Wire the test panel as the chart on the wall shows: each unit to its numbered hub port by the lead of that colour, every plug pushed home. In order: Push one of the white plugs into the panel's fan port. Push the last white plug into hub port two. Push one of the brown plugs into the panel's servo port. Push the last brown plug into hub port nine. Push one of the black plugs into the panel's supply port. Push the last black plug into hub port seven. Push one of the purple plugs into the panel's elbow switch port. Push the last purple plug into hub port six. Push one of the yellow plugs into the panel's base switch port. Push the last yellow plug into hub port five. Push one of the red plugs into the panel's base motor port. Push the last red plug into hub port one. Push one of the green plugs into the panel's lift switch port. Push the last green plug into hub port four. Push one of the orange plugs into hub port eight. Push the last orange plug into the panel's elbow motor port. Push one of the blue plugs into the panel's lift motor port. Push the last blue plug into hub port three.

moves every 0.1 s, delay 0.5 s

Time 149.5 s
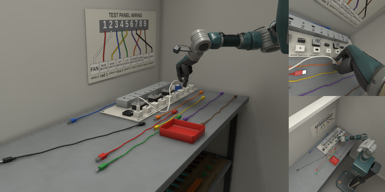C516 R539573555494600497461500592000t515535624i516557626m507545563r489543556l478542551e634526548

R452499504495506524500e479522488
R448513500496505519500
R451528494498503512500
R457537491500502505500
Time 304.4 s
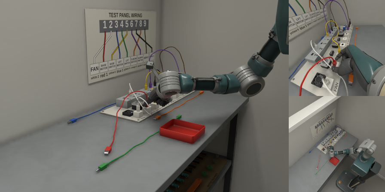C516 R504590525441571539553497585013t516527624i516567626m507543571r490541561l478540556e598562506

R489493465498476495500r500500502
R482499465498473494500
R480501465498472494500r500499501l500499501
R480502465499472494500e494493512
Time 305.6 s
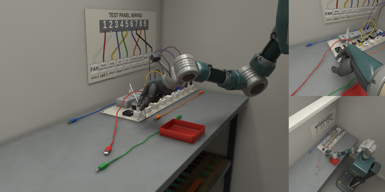C516 R494582486448583482467500594016t515526624i515569626m507544574r490540566l478539559e600561508

R478501464505472496500
R479503466505473497500
R481504468504474497500
R486508476504477498500
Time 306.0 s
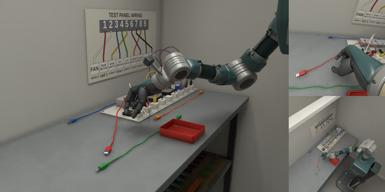C516 R485583470466588468431500573016t515526624i515569626m507544574r490540566l478539559e589555511

R490510484504482499500
R495510493503488499500
R499509498501492500500
R500505500
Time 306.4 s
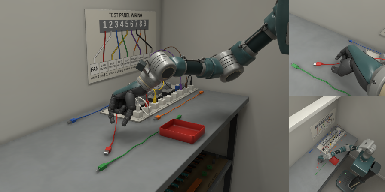C516 R477585455485592464408500539016t515526624i515569626m507544574r490540566l478539559e576547510

R501502500500499500500
hold
hold
hold
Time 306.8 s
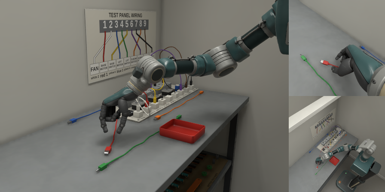C516 R474589451493594466402500519016t515526624i515569626m507544574r490540566l478539559e572544509

hold
R500501499
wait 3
R500502496497500501500
R499505493492500501500
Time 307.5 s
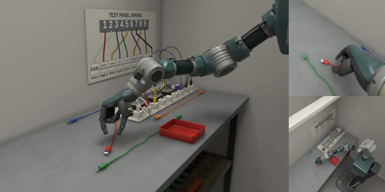C516 R475590451494594466402500518016t515526624i515569626m507544574r490540566l478539559e572544509

R498509490487500502500e506506498
R497512488483500503500e507508497
R498514487483500503500
R498515488484500503500
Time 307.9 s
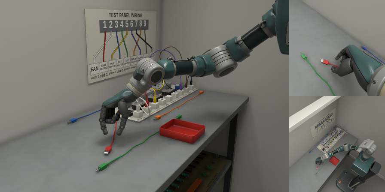C516 R474590450493593465402500518016t515526624i515569626m507544574r490540566l478539559e572545508

R499515492490500503500
R499513497
R500508498499501500500
hold
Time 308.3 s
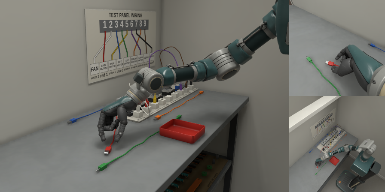C516 R473595445491583445402500518016t515526624i515569626m507544574r490540566l478539559e575548507

hold
R502501499t499505500i500494500
R502499499
Ri500493500
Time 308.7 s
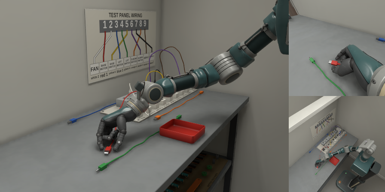C516 R472599443488577437402500518015t516526624i515568626m507544574r490540566l478539559e576550504

Rt500504500i501493500
Rt500504500i501493500
Rt500504500i501493500
Rt500503499i501495498
R501499499t500507497i501491496m500500498r500500499l501500499
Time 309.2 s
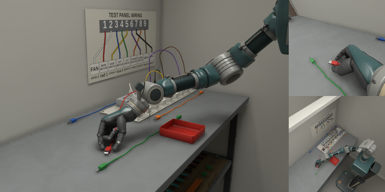C516 R472599443488577437402500518009t515530624i515564626m507544574r490540566l478539559e576551504

R501495499t500510497i501490496m500500497r500500497l501500497
R500491499t501507498i501495498
R500493499m500500497r500500497
R501497499m500500497r500500497l500500498
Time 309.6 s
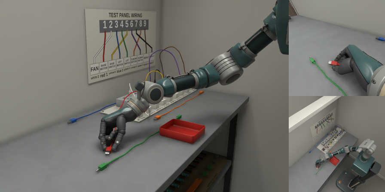C516 R472599443488577437402500518005t515531625i516559627m507544574r490540566l478539559e576551504

Rm500500497l500501498
hold
R500498499t501507498i501492498m500500497r500501498l500501498
R501491501501498500500t501512497i501488496m500500497
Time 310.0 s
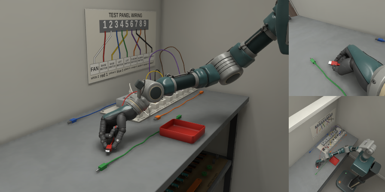C516 R472597443488577437402500518005t515531624i516558626m507544572r490540563l479539557e576550505

R501483504502497500500i501487496m500500497r500501498l500501498
R503478513506492499500t501513496m500500497r500501498l500501498
R506474522510485499500m500500497r500501498
R508470531513480499500t502516495i503485494m500501498r500501498l500501498
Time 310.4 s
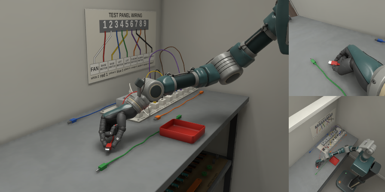C516 R473596443488577437402500518005t515532624i516559625m507544568r490540560l479540555e577550505

R509468536515477500500t502518494i503482493m500501498
R510467538516475502500t502521492i504479491r499501499
R511467538516475503500t503524491i504477490
R511467537515475504500t503526489i505475488
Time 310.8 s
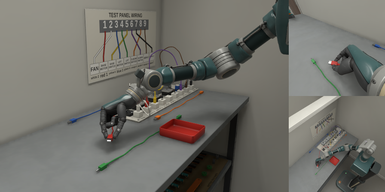C516 R474588449496582443400500506004t515532624i516558626m507544564r490541558l478541552e574543513

R511467537515474506500t503527489i504473487r500501499e501471519
R512467538514474508500e504473519
R513468538514475509500e509477519
R514470539513476510500e512481518
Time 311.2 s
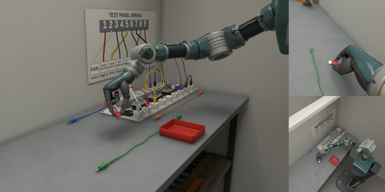C516 R479574466510593465404500471004t515533624i517558626m507545563r490542556l478542551e572528525

R514472540513478512500
R516479542514481516500
R518487543515485519500
R519497543516491521500t504523491i504476489
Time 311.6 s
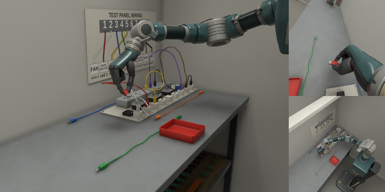C516 R484561484507599490422499437003t515533624i517558626m507545563r490543556l478542551e574517534

R519505542516496523500t503515495i502484494
R518511541516498524500t503513496i502486495
R515516541516500524500t501513496e552508511
R505524542514501523500t500512496i502487495
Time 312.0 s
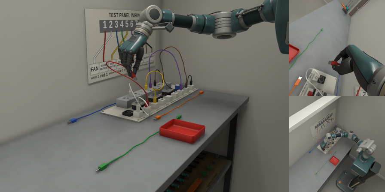C516 R490551504483598511443499418003t515533624i517558626m507545563r490543556l478542551e587512544

R493532543512501519500t500514496i502486495
R479538538508500512500
R469540530504500505500t501517495i503483494
R468536521t502520493i504481492
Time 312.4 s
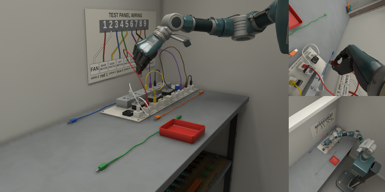C516 R496555524450580532446500416004t517532624i516558626m507545563r490543556l478542551e609516551

R474530515t502522492i504478491
R484522508t502524490i504475488
R492516503t503527489i502473487
R497508500t502524490i503474488
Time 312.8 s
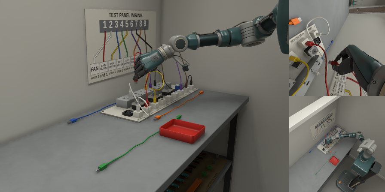C516 R487570542436565541446500416004t516532624i516558626m507545563r490543556l478542551e610523548

Rt501516495i503482493
Rt501513496i502486495
hold
hold
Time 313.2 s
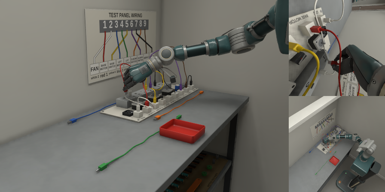C516 R479581547436565542446500416003t515533624i516558626m507545562r490543556l478542551e601528543

hold
R500498498
hold
hold
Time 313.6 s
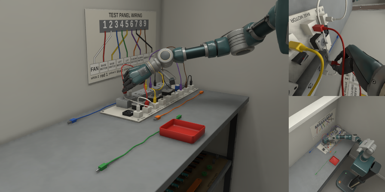C516 R479581547436565542446500416004t515532624i516558626m507545562r490543556l478542551e601529543

hold
hold
R500500498499500502500
R500501497497500504500
R500502496495500504500
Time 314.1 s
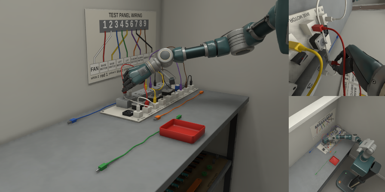C516 R479581547436565542446500416004t515532624i516558626m507545562r490543556l478542551e601529543

R500501497496501503500
R500501498498501502500
hold
hold
hold
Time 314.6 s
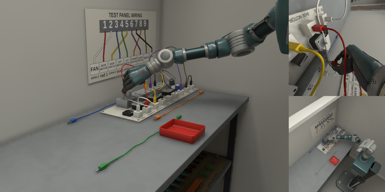C516 R479582546434564539446495416004t515532624i516558626m507545562r490543556l478542551e602532541

hold
R501501499500499499500
R502503499501499498500
R501506499
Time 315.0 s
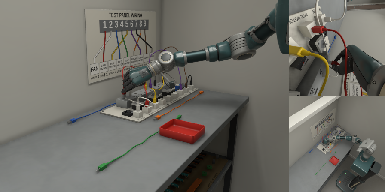C516 R479582546433563538445492417004t515532624i516558626m507545562r490543556l478542551e602533540

R501508499t502515495i503484494
Rt502517495i503481493
R501502499t502515496i503483494
Rt502517495i503481493
Rt503520493i504478491
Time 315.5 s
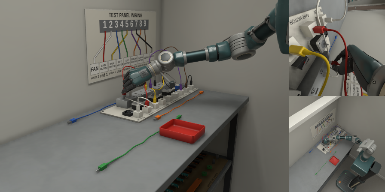C516 R479583546433564538446493416004t515533624i516558626m507545562r490543556l478542551e601533540

Rt503523491i505475489
Rt503525490i505473488
Rt504528489i505470486
hold
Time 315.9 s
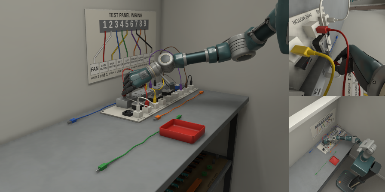C516 R479585546433564538446493416004t514533624i516558626m507545562r490543556l478542551e601534540

hold
R501502499t504527489i505471486
R501503499t504524491i505473488
R501504499t503523492i504475489
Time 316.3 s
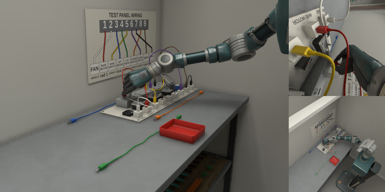C516 R479585546433564538446493416003t514534624i516558626m507545562r490543556l478542551e601534540

R501504499t503521492i504476490
Rt503520493i504477491
hold
Rt503519494i503477491
hold
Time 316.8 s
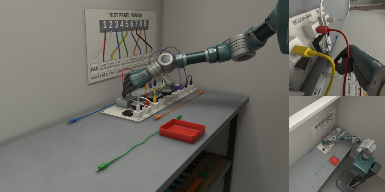C516 R479585546433564538446493416003t514534624i516558626m507545562r490543556l478542551e601535539

Ri503478491
hold
hold
hold
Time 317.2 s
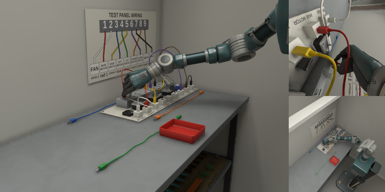C516 R479585546433564538446493416003t514534624i518559627m507545562r490543556l478542551e601535539

hold
R502498499
R502494499t501517494i496480492e500492506
R501491499t501516494e500491506
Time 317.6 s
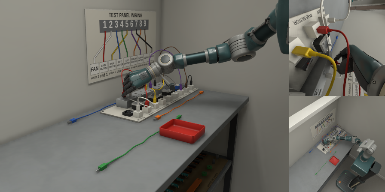C516 R479585546433564538446493416003t515534624i523559627m507545562r490543556l478542551e601535539

R501488499t500515495i496481493e500494504
hold
R501497498t502511497i500486495
Rt502507498i501489496m500500501
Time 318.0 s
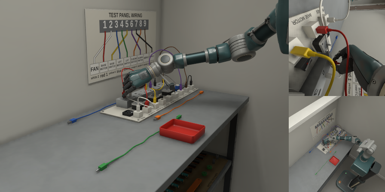C516 R479585546433564538446493416003t516534624i524558627m507545562r490543556l478542551e601533540

Rm500499502r500500501l501500501
Rr500499502l501499502
Ri501490497m500499502
hold
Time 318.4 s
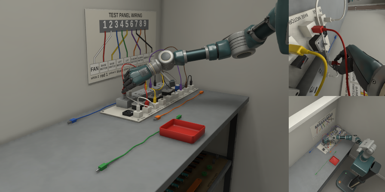C516 R479582546433564538446493416003t513534624i516559627m507545562r490543556l478542551e602532542

hold
hold
hold
hold
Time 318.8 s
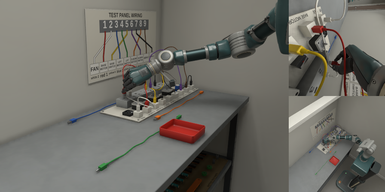C516 R479582546433564538446493416004t514532625i516558626m507544564r490542557l479541552e602532542

hold
R501501499498501501500
R501502499496501502500
R501501498497500502500
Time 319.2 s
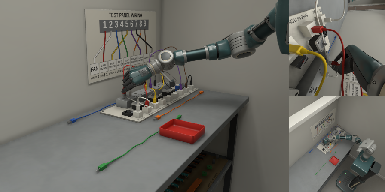C516 R479582546433564538446493416004t514532625i516558626m507544565r490542558l479541553e602532542

hold
hold
hold
R501503499500501500500
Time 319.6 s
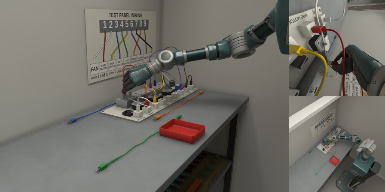C516 R479582546433564537445491417004t514532625i516558626m507544565r490542558l479541553e602533541

R501506499499501501500
R500507499
R500506499
Rt502510498i501489497m500500501r500500501
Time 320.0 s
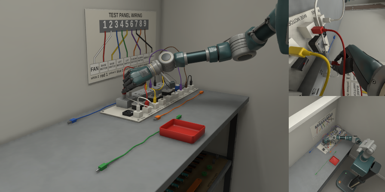C516 R479582546432564535446488417004t514532625i516558626m507544565r490542558l479541553e602534540

Rt503511497i502488496m499500500r500501500
Rt503512497i502486496m500501499r500501499l500500499
Rt503513496i502485495m500501498r500501498l500501499
Rt503515496i502484495
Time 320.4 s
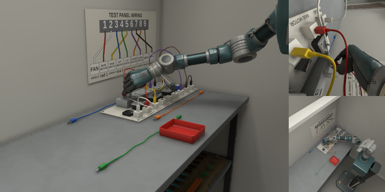C516 R479585546432564535445487418004t513532625i516558626m507544565r490542558l479541553e602536539

Rt503516496i503483494m500500498l500501499
Rr500500499
hold
Rt504516495
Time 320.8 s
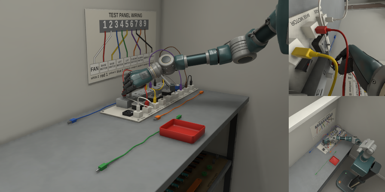C516 R479585546432564535445487418004t513532625i516558627m506545565r490543558l478541552e602537538

hold
R501503499
R501504499
hold
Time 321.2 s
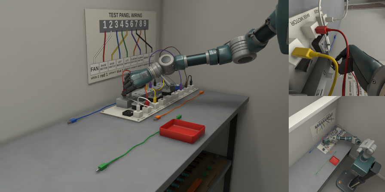C516 R479585546432564535445487418004t512533625i516558627m507545563r490543556l478542551e602537538

R501504499
R500504499
hold
hold
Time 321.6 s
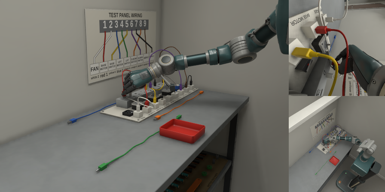C516 R479585546432564535445487418004t512533625i516558627m507545563r490543556l478542551e602537538

hold
Rt504518495i503480493
R501505499499501500500t505523492i504475490
R501507499498502501500
